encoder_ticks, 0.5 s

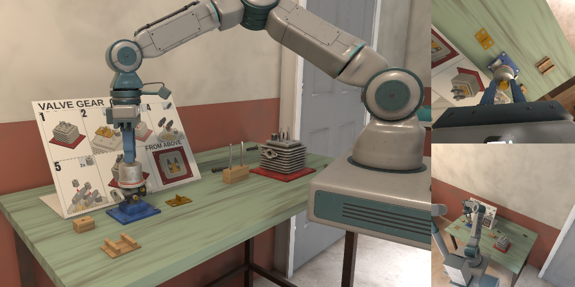R joints -5 53 48 82 -41 64 -161, 557 327 144, -1 0 -100, -66 75 0, 32. Torso joints 535. Base. Camera -27 839 336, 54 -81 -21, -83 -56 0
1988,2647,2591,2977,1587,2778,213,32,535,0,0,2048

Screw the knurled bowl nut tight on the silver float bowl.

1965,2629,2546,2976,1627,2761,403,15,535,0,0,2048
